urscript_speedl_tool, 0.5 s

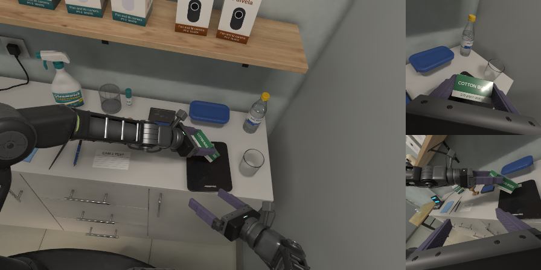R 142 754 321, -62 40 67, 78 40 48, 110. L 137 791 542, 71 59 38, 50 -6 -86, 79. Camera 1750, 13 80 58, 99 -16 0

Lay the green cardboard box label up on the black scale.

speedl(in_tool([0.000, 0.000, 0.001, 0.00, 0.00, 0.00]), a=5) # right
rq_move(0) # right
speedl(in_tool([-0.028, 0.085, 0.126, -0.25, 0.17, 0.28]), a=5) # left
rq_move(74) # left
